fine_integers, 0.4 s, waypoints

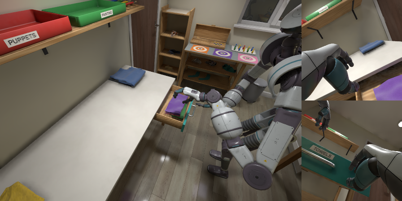R 453 -124 712, 96 10 -26, 26 -2 97, 26, tips 21 35 153, 30 81 155, 6 82 154. L 589 174 944, 49 -12 -86, -87 1 -50, 56, tips 21 -20 153, 30 -96 155, 6 -97 155. Base. Camera 496 994 1649, 27 -68 -68, -91 -41 4
45276,-12365,71161,13761,14635,11666,2638,2147,3484,15274,2976,8143,15466,569,8181,15448,58854,17383,94370,-19328,20055,-6409,5594,2125,-1987,15302,3003,-9581,15461,560,-9661,15459,0,0,0

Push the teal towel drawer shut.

47280,-12309,70628,13720,14590,11678,2677,2165,3468,15272,2980,8174,15487,566,8106,15467,58877,17378,94329,-19328,20058,-6416,5634,2091,-1936,15302,2998,-9551,15459,564,-9669,15454,3,15,0
